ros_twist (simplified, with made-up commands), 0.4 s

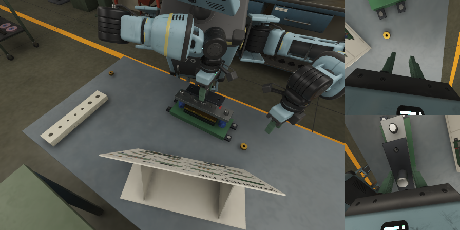R 361 63 165, 0 0 -100, 94 -34 0, 48. L 447 319 131, 0 0 -100, -67 74 0, 37. Base. Camera 855 52 650, -59 -15 -79, -22 98 -2

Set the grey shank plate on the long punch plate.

right_twist: {linear: {x: 0.000, y: -0.002, z: -0.016}, angular: {x: 0.00, y: 0.00, z: 0.00}}
right_gripper: {position: 0.038}
left_twist: {linear: {x: 0.000, y: 0.000, z: 0.000}, angular: {x: 0.00, y: 0.00, z: 0.00}}
left_gripper: {position: 0.037}
cmd_vel: {linear: {x: 0.000, y: 0.000}, angular: {z: 0.000}}
